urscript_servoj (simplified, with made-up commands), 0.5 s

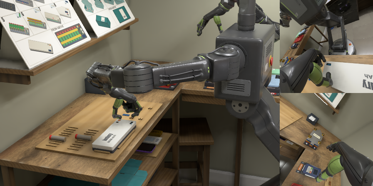R joints -40 76 92 136 98 -103 32, 267 -380 267, 0 0 -100, 100 0 0, 96, tips 15 -12 123, 21 106 124, 4 106 125, -13 107 122, -28 104 102. L joints 91 52 -101 88 127 -90 -108, 406 253 56, -1 0 -100, 76 65 0, 25, tips 16 -17 108, 17 -69 108, 6 -44 74, -10 -40 66, -22 -39 59. Torso joints 346. Base. Camera -307 1585 721, 41 -84 -35, -90 -43 -3
right: servoj([-0.6905, 1.3191, 1.5993, 2.3734, 1.7174, -1.7902, 0.5666])
right: rq_move(0)
right: set_thumb([0.015, -0.012, 0.123])
right: set_index([0.021, 0.106, 0.124])
right: set_middle([0.004, 0.106, 0.125])
right: set_ring([-0.013, 0.107, 0.122])
right: set_little([-0.028, 0.104, 0.102])
left: servoj([1.5910, 0.9155, -1.7700, 1.5327, 2.2135, -1.5792, -1.8784])
left: rq_move(190)
left: set_thumb([0.016, -0.017, 0.108])
left: set_index([0.017, -0.069, 0.108])
left: set_middle([0.006, -0.044, 0.074])
left: set_ring([-0.010, -0.040, 0.066])
left: set_little([-0.022, -0.039, 0.059])
set_torso([0.346])
set_base([0.000, 0.000, 0.0000])

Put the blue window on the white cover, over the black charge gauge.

right: servoj([-0.6923, 1.3143, 1.5963, 2.3770, 1.7140, -1.7866, 0.5650])
left: servoj([1.5892, 0.8762, -1.7721, 1.5571, 2.2415, -1.2717, -1.4791])
left: rq_move(216)
left: set_thumb([0.018, -0.026, 0.107])
left: set_index([0.018, -0.066, 0.108])
left: set_little([-0.022, -0.039, 0.060])
set_torso([0.347])
